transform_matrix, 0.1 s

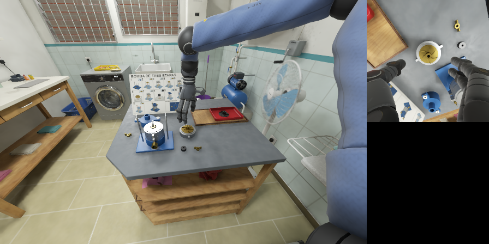R 712 -165 140, 0 0 -100, -78 63 0, 108, tips 0 -66 176, 15 64 178, -15 64 178. Base. Head -12 36. Camera 142 -22 507, 79 -16 -59, -20 -98 0
matrix: -0.625 -0.781 0.003 0.712 -0.781 0.625 0.002 -0.165 -0.004 -0.001 -1.000 0.140; gripper: 0.108; thumb: 0.000 -0.066 0.176; index: 0.015 0.064 0.178; middle: -0.015 0.064 0.178
base: 0.000 0.000 0.000
head: -0.201 0.620

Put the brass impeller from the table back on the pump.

matrix: -0.626 -0.780 0.007 0.712 -0.780 0.626 0.002 -0.165 -0.006 -0.004 -1.000 0.136; thumb: 0.000 -0.066 0.177; index: 0.015 0.065 0.178
head: -0.199 0.620
